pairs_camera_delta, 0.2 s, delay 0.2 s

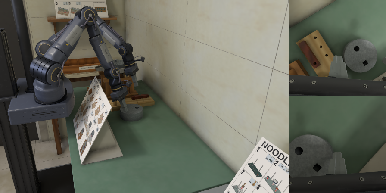R -113 74 1403, 31 92 26, -40 37 -84, 0. L -54 -76 1530, 27 92 30, -29 37 -88, 0. Base. Camera 726, 1 -91 -41

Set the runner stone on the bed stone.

R: position x=-1 y=+0 z=+1 rotation rx=+0.0 ry=-0.1 rz=+0.0 | L: position x=+9 y=+78 z=+14 rotation rx=-0.2 ry=+6.9 rz=-0.2 grip=+1 | base forward=+0 left=+0 turn_left=+0.0
